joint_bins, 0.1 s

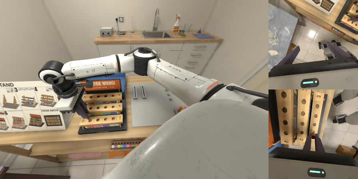R joints 87 8 -88 79 -93 90 13, 479 9 140, 0 0 -100, -84 54 0, 15. L joints 115 68 -87 111 -71 110 -133, 380 330 324, 0 0 -100, 0 -100 0, 128. Torso joints 392. Base. Head -37 45. Camera 135 -49 564, 56 -43 -71, -60 -80 0

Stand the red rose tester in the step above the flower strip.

128 128 128 128 128 128 128 0 128 128 128 128 128 128 128 255 128 128 128 128 128 128
